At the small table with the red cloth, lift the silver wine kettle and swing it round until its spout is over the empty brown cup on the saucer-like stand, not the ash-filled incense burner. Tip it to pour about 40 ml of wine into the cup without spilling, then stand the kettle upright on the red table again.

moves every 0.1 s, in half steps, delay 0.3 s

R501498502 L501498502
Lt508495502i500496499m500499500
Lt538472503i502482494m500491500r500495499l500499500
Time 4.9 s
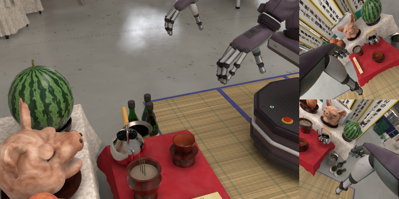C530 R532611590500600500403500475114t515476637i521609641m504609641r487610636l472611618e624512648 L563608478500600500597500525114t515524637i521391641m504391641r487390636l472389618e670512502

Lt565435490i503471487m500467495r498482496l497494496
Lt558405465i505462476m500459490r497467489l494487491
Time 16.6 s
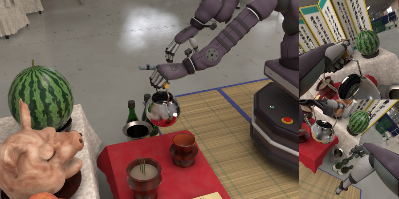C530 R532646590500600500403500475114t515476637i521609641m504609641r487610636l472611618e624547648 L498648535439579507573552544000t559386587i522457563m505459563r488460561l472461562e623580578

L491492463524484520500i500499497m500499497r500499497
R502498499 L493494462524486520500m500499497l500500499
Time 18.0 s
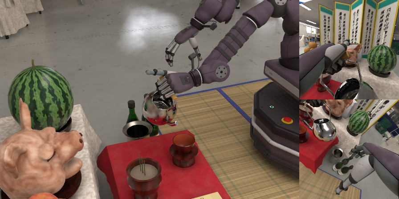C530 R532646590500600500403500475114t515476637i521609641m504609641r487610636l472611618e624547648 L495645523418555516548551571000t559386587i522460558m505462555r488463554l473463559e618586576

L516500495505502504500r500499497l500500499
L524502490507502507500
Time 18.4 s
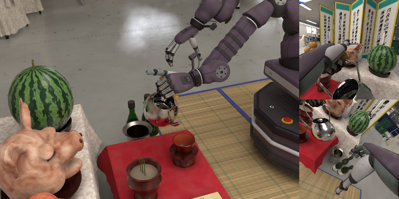C530 R532646590500600500403500475114t515476637i521609641m504609641r487610636l472611618e624547648 L496646523417554517548551571000t559386587i522460558m505462554r488464552l473464558e618585576

L531504490510500508500r500498497l500500499
L524502490l500500499
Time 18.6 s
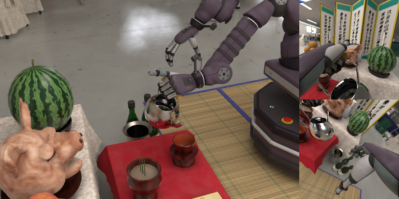C530 R532646590500600500403500475114t515476637i521609641m504609641r487610636l472611618e624547648 L498646522416551518547551572000t559386587i522460558m505462554r488464551l473464558e618584574

L516500495505502504500
Lr499498497l500500499
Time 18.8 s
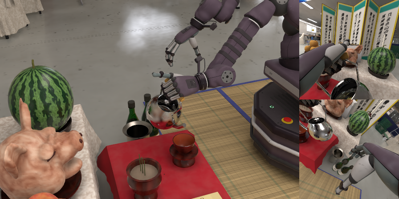C530 R532646590500600500403500475114t515476637i521609641m504609641r487610636l472611618e624547648 L500646521415549519546550573000t559386587i522460558m505462554r489464550l473464557e618583574

hold
Ll500500499
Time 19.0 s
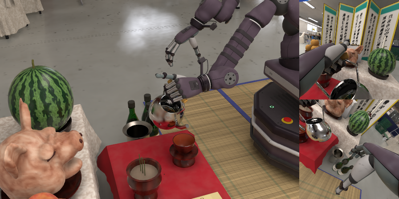C530 R532646590500600500403500475114t515476637i521609641m504609641r487610636l472611618e624547648 L502647521414547520545550574000t559386587i522460557m505462554r489464549l473464557e618583573

Lr500498497
Ll500500499
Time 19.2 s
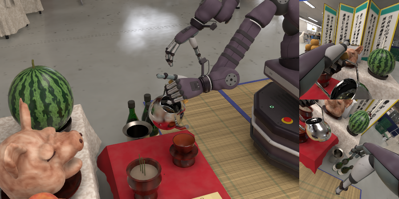C530 R532646590500600500403500475114t515476637i521609641m504609641r487610636l472611618e624547648 L502647521414547520545550574000t559386587i522460557m505462554r488464548l473464556e618582572

L499496498503500501500
L496496498507500503500l499500499
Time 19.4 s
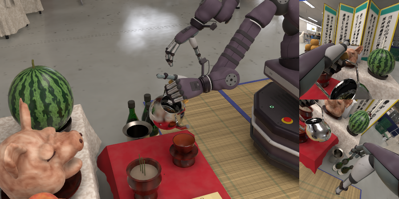C530 R532646590500600500403500475114t515476637i521609641m504609641r487610636l472611618e624547648 L502647521414547520545550574000t559386587i522460557m505462554r488464548l473464556e618582572

L495494496510500505500
L495494496511500507500l500500499
